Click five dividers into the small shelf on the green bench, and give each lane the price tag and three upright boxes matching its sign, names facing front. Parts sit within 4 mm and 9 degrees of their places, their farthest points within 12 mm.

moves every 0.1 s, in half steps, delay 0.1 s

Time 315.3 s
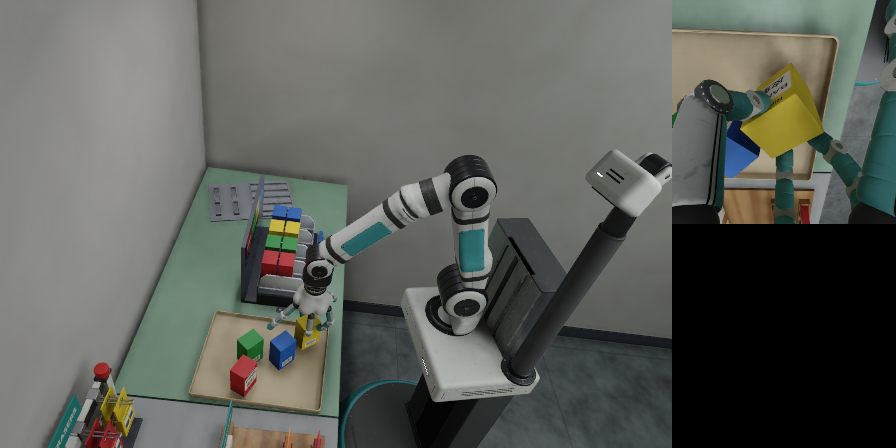C540 R517770464499600500553501415046t500468646i604466636m518525646r483525646l396466637e593640464

R514424581499560504500i494502504l506502504
R522436594497568505500i494502504r504494498l506502504
R530446600497574505500i494502503m497494498l506502504
R536454600497578505500i495502503l505502503
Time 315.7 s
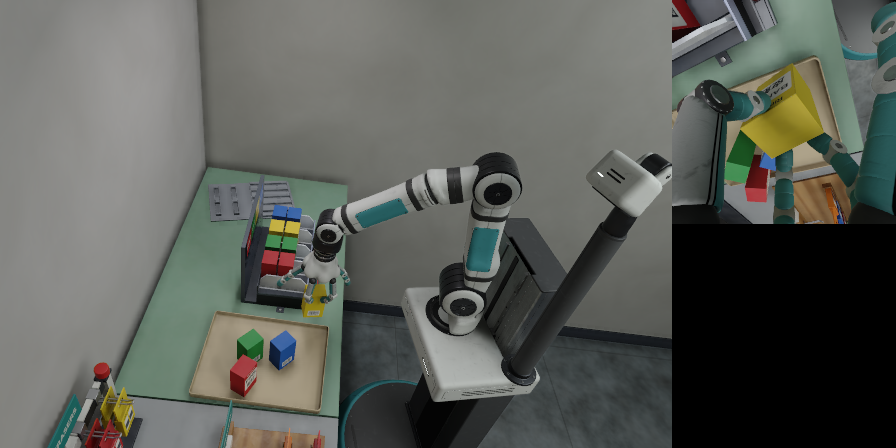C540 R521755481495600499510500401046t500468646i598468640m517525646r483524646l402468641e607638466

R541462601496580507500i495502503
R541468601496580507500
R531472604493580506500i496501502l502501501
R517478607493580506500
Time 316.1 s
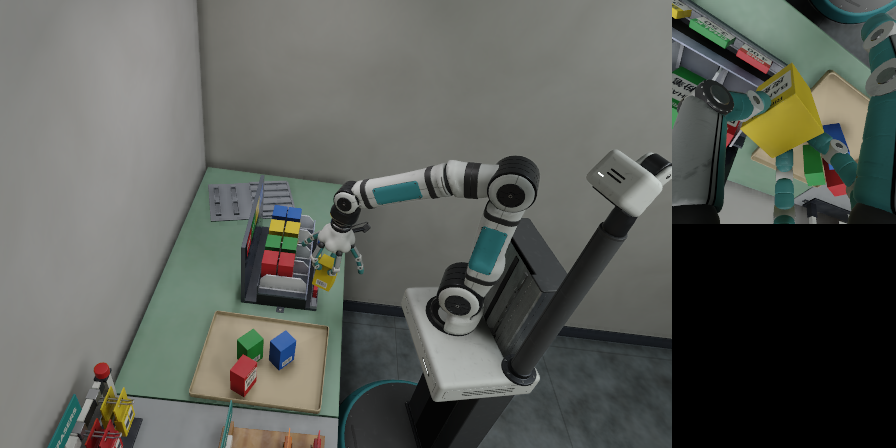C540 R529747502489599500454495412046t500468646i592470643m518525646r483525646l406470643e616638464

R500486612491580507500
R486492612491578505500i498500501l502501501
R471498612491576505500
R462502610491572507500
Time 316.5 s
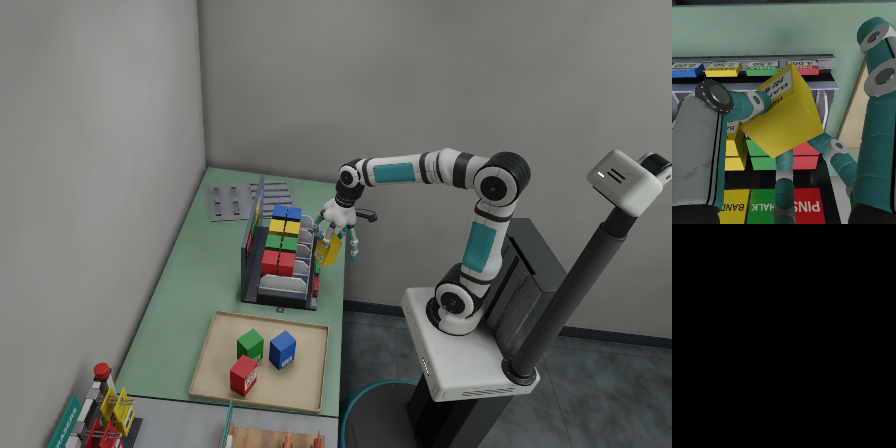C540 R528744525485599500413487452046t500468646i590471644m518525646r483525646l408470644e611638468

R459506605491564507500m496495498l502500501
R458508597491556507500
R465512574495542504500
R475514551497526503500
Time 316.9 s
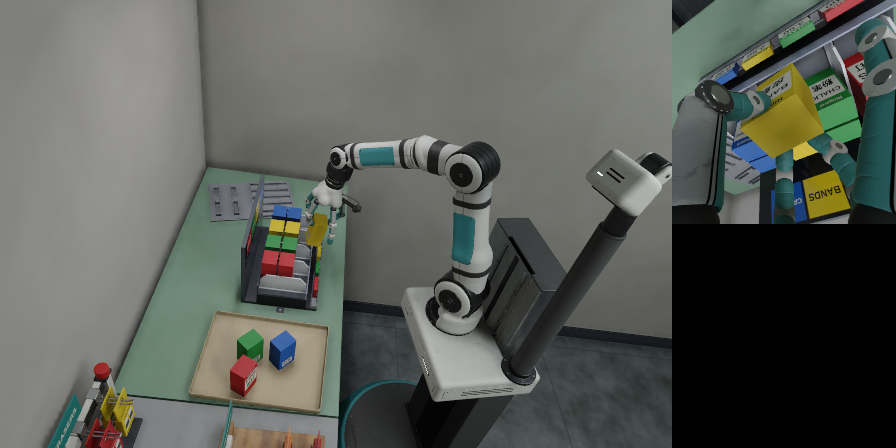C540 R519746547481598501402481497046t500468646i589471645m517525646r483525646l409471645e598641481

R486508525499512502500
hold
hold
R503498497
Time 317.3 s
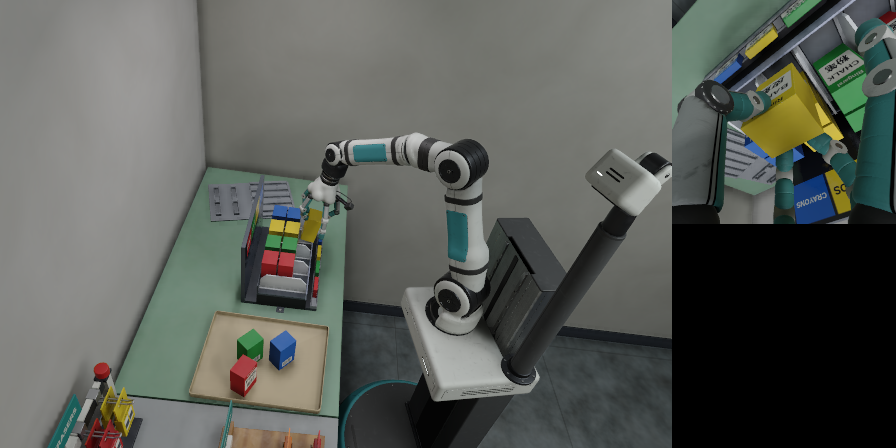C540 R516748552481598501402481505046t500468646i589471645m517525646r483525646l410471645e594643486

hold
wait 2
R501498498
hold
hold
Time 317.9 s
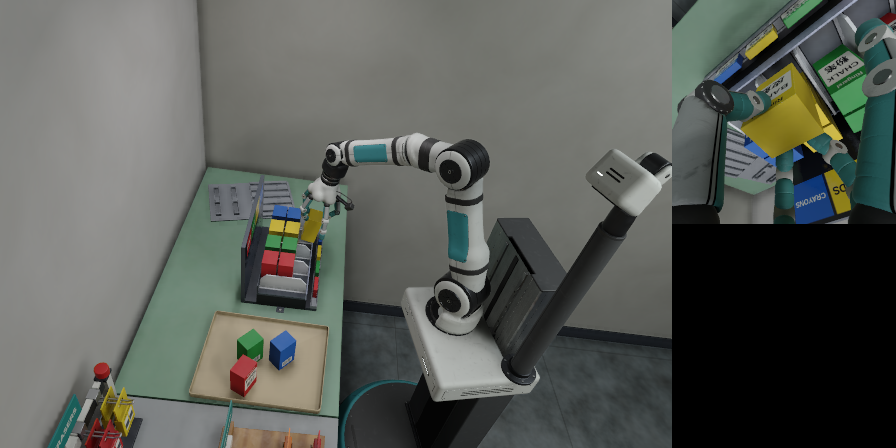C540 R516748551480598501402480505046t500468646i589471645m517525646r483525646l410471645e594643486

hold
R498518499t500506498m499496499r502494498
R494538500t500505498i501500500m500497499r502495498
R490548501t500504499i503499499m500498500r501496499l498500499
R490544503i505499498r501497499l496499498
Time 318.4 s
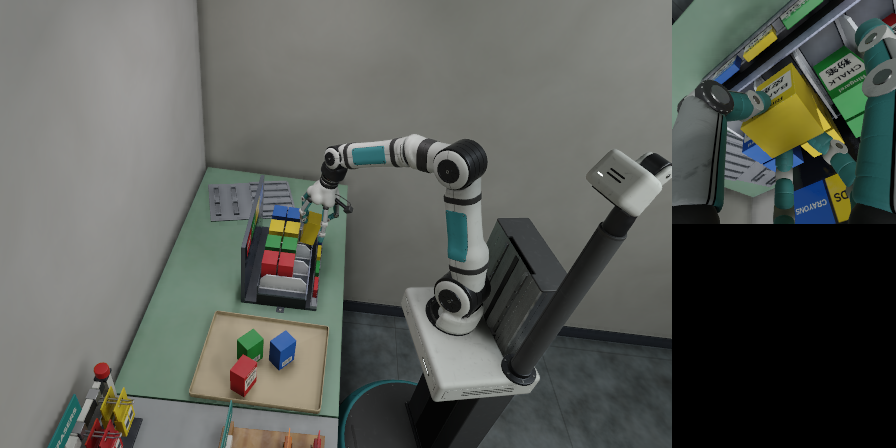C540 R516752551481598501402481505046t500468646i589471645m518525646r483524646l410471645e592644487

R492536500t500504499i506498497l494498496
R496526499t500504499i507498496l493498496
R499512498t500503499i507498496m499498499r501498499l494498496
R502504499i506498496l494498496
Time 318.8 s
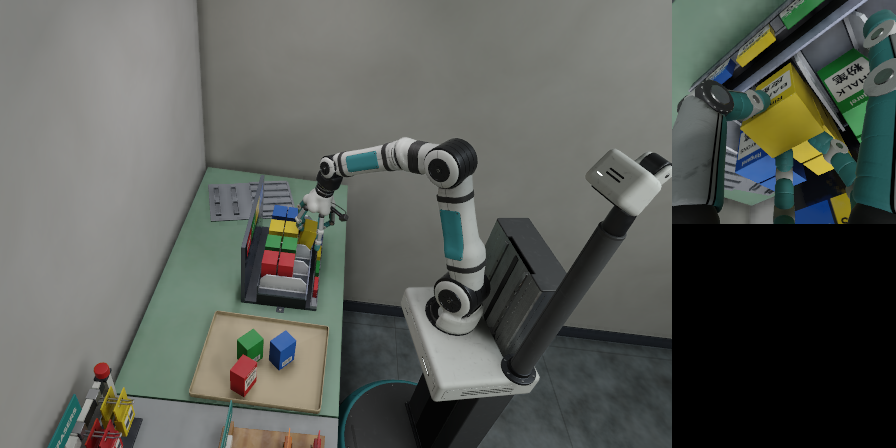C540 R513760552481598501402481505047t500467647i595469642m518525647r482525646l405469642e588646490

R504504499i505499497r500498499
R504510499m500499500l496499498
R504512499i503499498l497499498
R504512499
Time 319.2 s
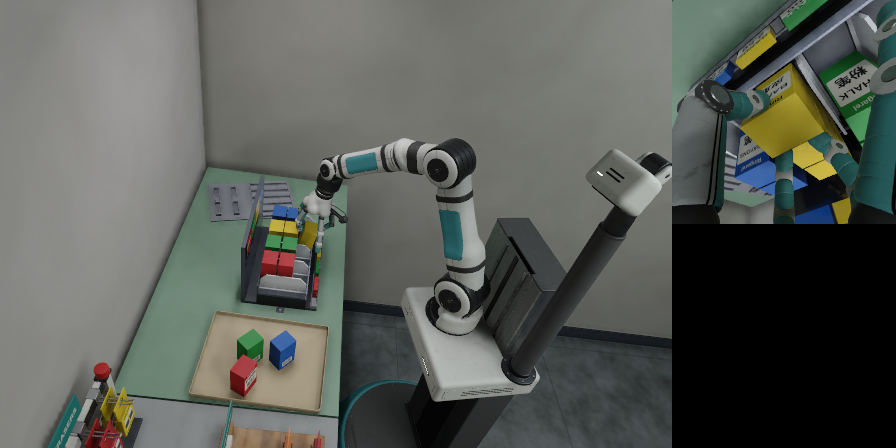C540 R514762552480598501402480505047t500467647i602467638m518525646r482525646l399467638e588646491

hold
Rl499499499
R502500499i501500499
hold
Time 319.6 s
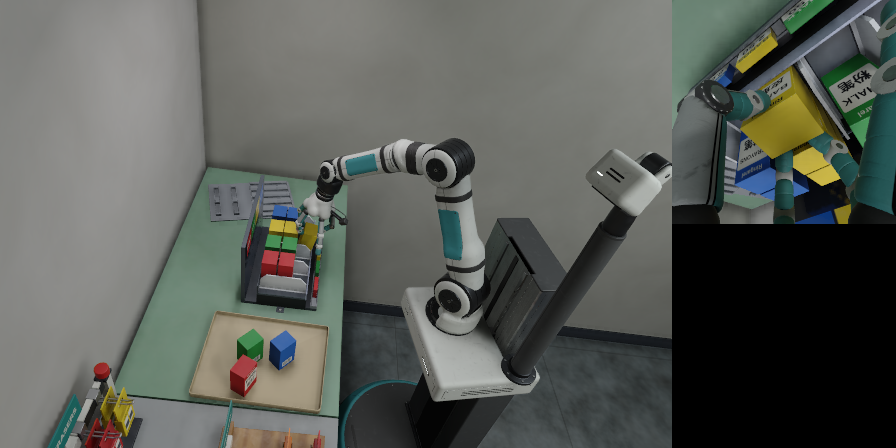C540 R514763552480598501402480505048t500467647i603467637m518526647r482525646l397466637e588646491

Rt500502499
Rt500501500m500499500r500499500
R504500499t500499500i500500501m501500500r500501500
R506500498m501501500
Rt500499500i499500501r499501500
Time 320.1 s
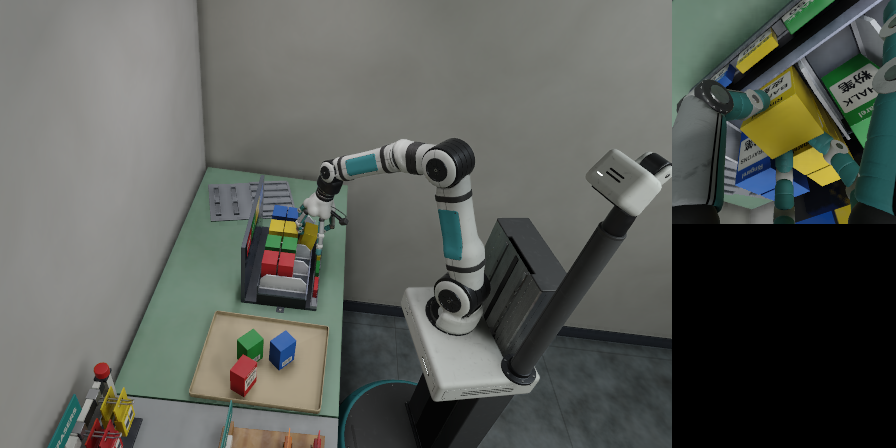C540 R514763552480598501402480505049t500466647i605466636m518526647r482526646l397466637e588646491

Rt500499500i499500500m501501500r499501500
Rt500497500i502499498m502502500r498502500
R500494500499500504500i502499498
R500490500501500510500t500499500i504499497
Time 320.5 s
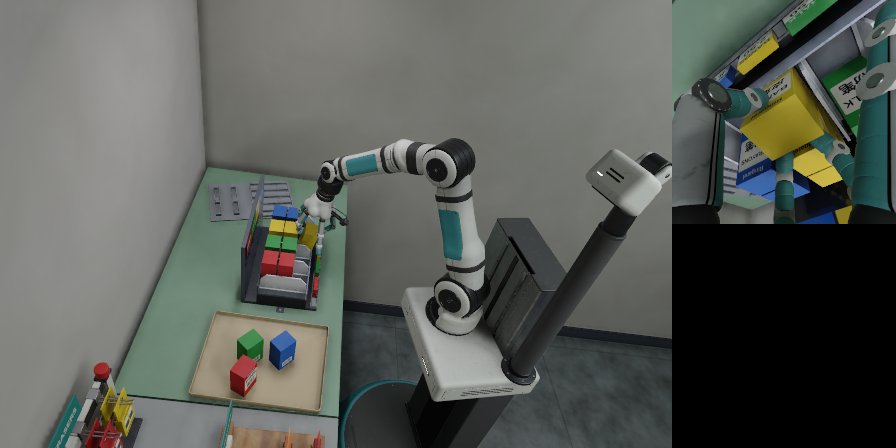C540 R514763552480598501402480505053t500464647i601467639m520528647r481528646l397466637e588646491

R496490499501500512500i506498495m501502500r499501500l495499497
R489494499501500510500i506498495m501501500r499501500l493498495
R487496499501500510500l493498494
R487496499500500508500i510497491
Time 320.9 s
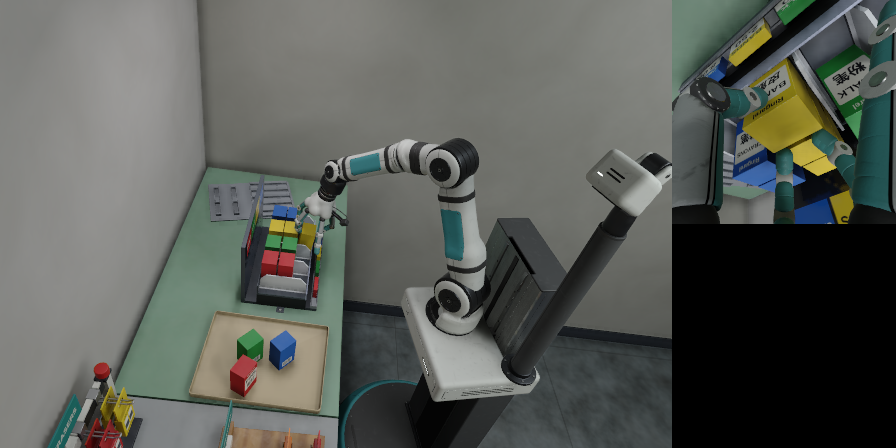C540 R512762552473596502404473505056t500464647i603467638m521529647r479529646l391464633e589645490

R490496501l498499498
R490496501501500502500l498499498
R494498500501500502500i507498494
R499496498i504499496l497499497
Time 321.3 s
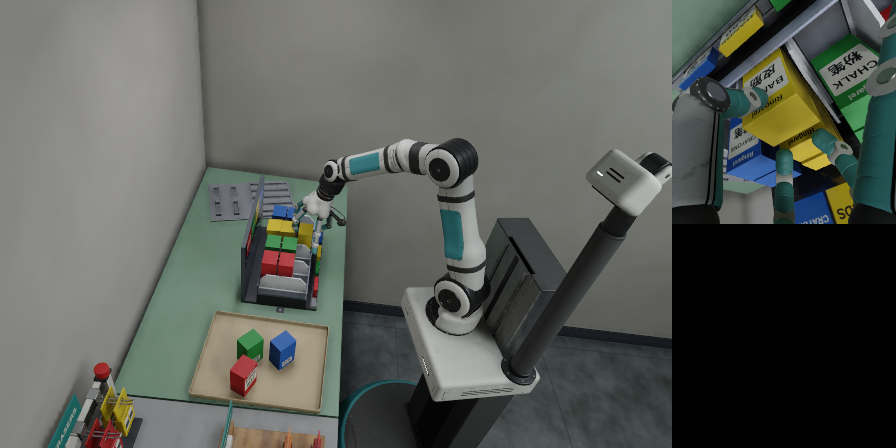C540 R510761552470595502405470505056t500464647i609465633m521529647r479529646l390464632e589646491

R506484498i504499496
R512468497
R510460491500496500500l497499497
R505460482502492499500t500499500m501501500r499501500l497499497
